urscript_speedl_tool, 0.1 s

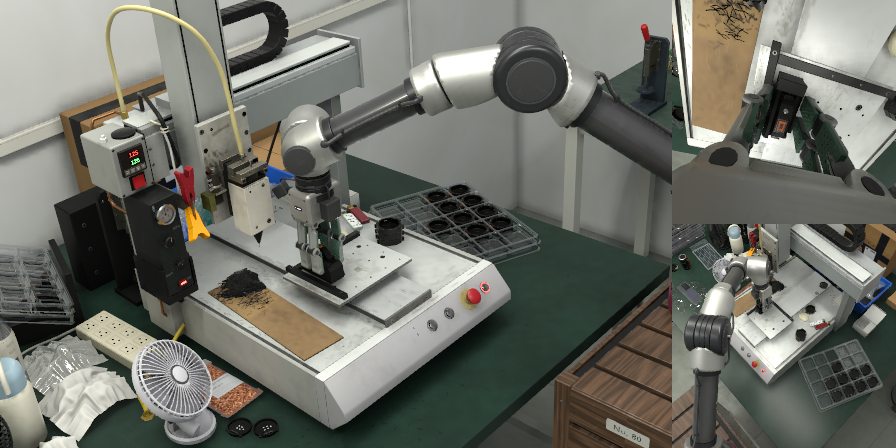R -105 843 1381, 0 100 0, 72 0 69, 37. Camera 1043, -5 49 87, 100 9 0

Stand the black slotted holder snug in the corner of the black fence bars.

speedl(in_tool([-0.002, -0.011, 0.032, 0.00, 0.00, 0.00]), a=5)
rq_move(255)
